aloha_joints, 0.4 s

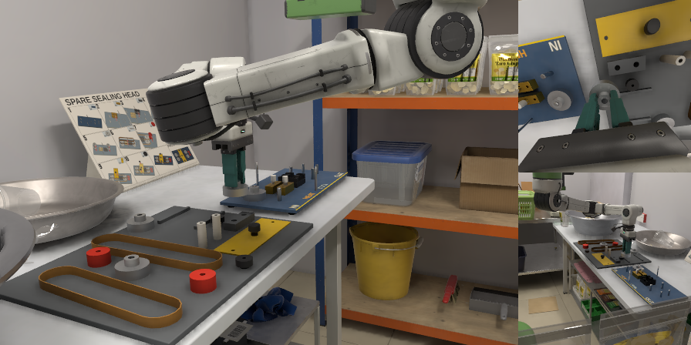R joints -39 77 86 106 -78 -97 -66, 746 -109 91, 0 0 -100, -1 100 0, 22. Torso joints 315. Base. Camera 206 779 348, 46 -86 -23, -88 -47 -4
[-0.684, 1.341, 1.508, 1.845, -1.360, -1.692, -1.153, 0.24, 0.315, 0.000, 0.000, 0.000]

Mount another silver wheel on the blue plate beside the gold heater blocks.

[-0.457, 1.341, 1.477, 1.866, -1.373, -1.724, -1.394, 0.13, 0.315, 0.000, 0.000, 0.000]
